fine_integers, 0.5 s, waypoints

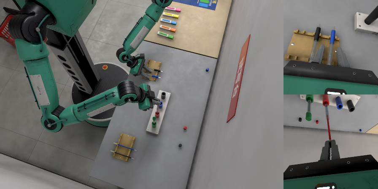R 608 -200 1095, 52 33 -79, -53 85 0, 5. L 455 21 872, 71 8 -70, 12 -99 1, 34. Base. Camera 758 -579 2142, -21 34 -92, 90 43 -4
60770,-20010,109508,-6901,23961,2394,490,45527,2125,87234,-28537,-1819,-11941,3389,0,0,0

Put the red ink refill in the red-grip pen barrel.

60688,-19928,102379,-6896,23945,2390,0,45526,2118,87230,-28534,-1817,-11942,3389,-1,2,4
